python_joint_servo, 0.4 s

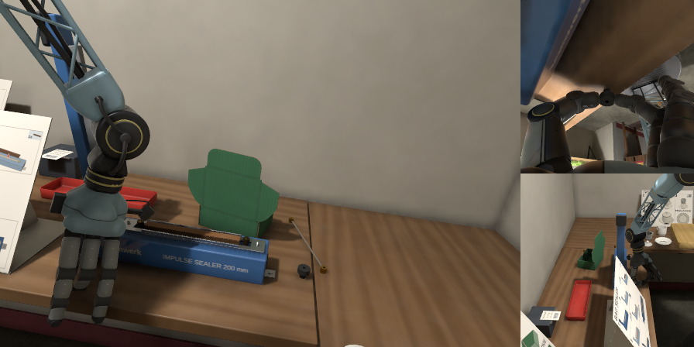R joints -39 42 -37 123 48 49 89, 520 123 23, -26 16 -95, -54 -84 1, 21, tips 0 -24 157, 30 94 176, 0 21 160, -30 94 176. Torso joints 475. Camera 201 -344 437, 87 36 -34, 43 -90 12
arm.servo_j([-0.683, 0.728, -0.646, 2.140, 0.837, 0.859, 1.549])
arm.gripper.move(0.021)
arm.move_thumb(0.000, -0.024, 0.157)
arm.move_index(0.030, 0.094, 0.176)
arm.move_middle(0.000, 0.021, 0.160)
arm.move_ring(-0.030, 0.094, 0.176)
torso.move(0.475)

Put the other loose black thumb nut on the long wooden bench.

arm.servo_j([-0.673, 0.741, -0.632, 2.139, 0.852, 0.846, 1.536])
arm.gripper.move(0.007)
arm.move_thumb(0.000, -0.021, 0.156)
arm.move_index(0.030, 0.094, 0.177)
arm.move_middle(0.000, 0.015, 0.157)
